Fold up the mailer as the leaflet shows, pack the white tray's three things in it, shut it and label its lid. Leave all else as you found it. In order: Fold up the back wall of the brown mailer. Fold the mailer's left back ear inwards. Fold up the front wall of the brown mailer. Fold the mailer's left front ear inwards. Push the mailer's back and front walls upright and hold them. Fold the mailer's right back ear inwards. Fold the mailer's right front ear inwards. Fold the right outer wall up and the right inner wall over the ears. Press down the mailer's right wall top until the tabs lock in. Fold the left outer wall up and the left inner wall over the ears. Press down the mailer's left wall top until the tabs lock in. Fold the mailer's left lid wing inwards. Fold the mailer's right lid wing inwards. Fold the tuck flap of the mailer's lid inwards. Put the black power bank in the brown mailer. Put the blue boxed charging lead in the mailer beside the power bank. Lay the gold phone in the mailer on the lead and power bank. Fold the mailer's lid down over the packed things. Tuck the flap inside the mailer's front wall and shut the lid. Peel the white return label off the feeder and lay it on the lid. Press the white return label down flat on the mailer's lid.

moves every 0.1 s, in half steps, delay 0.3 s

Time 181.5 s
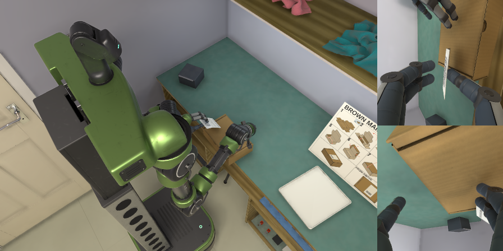C554 R532812458484585550405500470108t500437645i512562647m488562647e469777360 L487797466579552532455585474016t500517645i512484646m488484646e367769445

R532468462
R523476474 Lt500500501
hold
hold
Lt500499500
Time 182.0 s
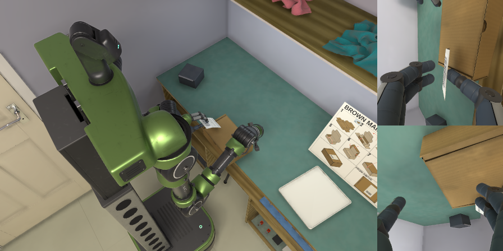C554 R540805450484585551405500470108t500437645i512562647m488562647e470777360 L487797466579552532455585474016t500517645i512484646m488484646e367769445

hold
R498500498500502502500t500496500i500504500m500504500 L503498497
R501506496494516508500t500489500i500512500m500512500 L526494486500502500500
R503512493485532516500t500489500 L549490473
R505516495480542521500 L565490463498504500500
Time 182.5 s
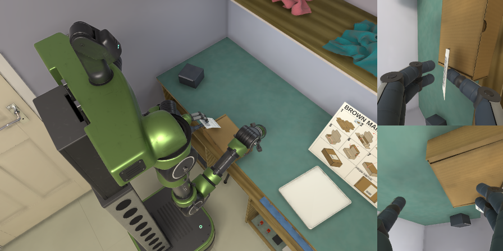C554 R541804449484585550405500470108t500437645i512562647m488562647e470777360 L487797466579552532455585474016t500517646i512484646m488484646e367769445

R507518494479548523500 L573492459498504498500
R507518494479548523500 L575498459498504498500
R506518492479548523500 L573500459498504498500
R505516493479548523500 L567504462498504498500
R505518493477548524500 L560510466498504498500
